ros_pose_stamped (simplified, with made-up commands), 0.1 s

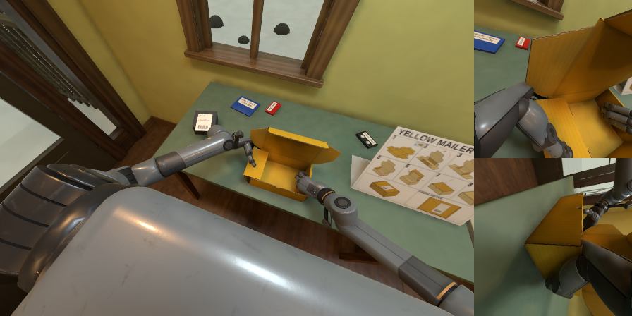R 467 -168 23, 69 -9 -71, 12 99 -1, 10, tips 16 34 123, 25 59 124, 6 61 124, -14 60 121. L 487 66 67, -28 -75 -59, -94 10 32, 96, tips 18 11 121, 29 -106 123, 6 -108 124, -18 -107 121. Base. Head 21 60. Camera 106 27 696, 47 18 -87, 36 -93 0
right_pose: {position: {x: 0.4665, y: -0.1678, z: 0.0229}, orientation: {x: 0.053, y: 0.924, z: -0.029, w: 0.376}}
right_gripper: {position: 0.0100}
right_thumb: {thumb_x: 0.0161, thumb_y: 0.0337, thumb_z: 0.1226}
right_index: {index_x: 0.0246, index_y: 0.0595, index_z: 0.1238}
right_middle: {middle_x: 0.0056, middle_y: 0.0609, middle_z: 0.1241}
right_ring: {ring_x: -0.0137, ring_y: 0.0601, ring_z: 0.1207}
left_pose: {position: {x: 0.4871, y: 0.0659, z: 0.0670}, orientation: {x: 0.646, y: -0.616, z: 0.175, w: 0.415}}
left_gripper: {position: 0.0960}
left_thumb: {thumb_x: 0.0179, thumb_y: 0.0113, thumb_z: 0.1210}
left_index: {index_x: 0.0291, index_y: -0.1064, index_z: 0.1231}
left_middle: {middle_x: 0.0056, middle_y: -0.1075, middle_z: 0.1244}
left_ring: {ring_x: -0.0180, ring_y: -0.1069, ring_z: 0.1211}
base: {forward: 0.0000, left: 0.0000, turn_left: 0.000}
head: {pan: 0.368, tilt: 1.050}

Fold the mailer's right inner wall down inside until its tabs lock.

right_pose: {position: {x: 0.4630, y: -0.1729, z: 0.0146}, orientation: {x: 0.051, y: 0.926, z: -0.035, w: 0.372}}
right_gripper: {position: 0.0118}
right_thumb: {thumb_x: 0.0172, thumb_y: 0.0332, thumb_z: 0.1226}
right_index: {index_x: 0.0246, index_y: 0.0614, index_z: 0.1235}
right_middle: {middle_x: 0.0056, middle_y: 0.0612, middle_z: 0.1242}
right_ring: {ring_x: -0.0138, ring_y: 0.0593, ring_z: 0.1206}
left_pose: {position: {x: 0.4908, y: 0.0664, z: 0.0598}, orientation: {x: 0.645, y: -0.622, z: 0.176, w: 0.408}}
left_gripper: {position: 0.0869}
left_thumb: {thumb_x: 0.0080, thumb_y: 0.0063, thumb_z: 0.1210}
left_index: {index_x: 0.0289, index_y: -0.1074, index_z: 0.1230}
left_middle: {middle_x: 0.0056, middle_y: -0.1077, middle_z: 0.1244}
left_ring: {ring_x: -0.0179, ring_y: -0.1068, ring_z: 0.1209}
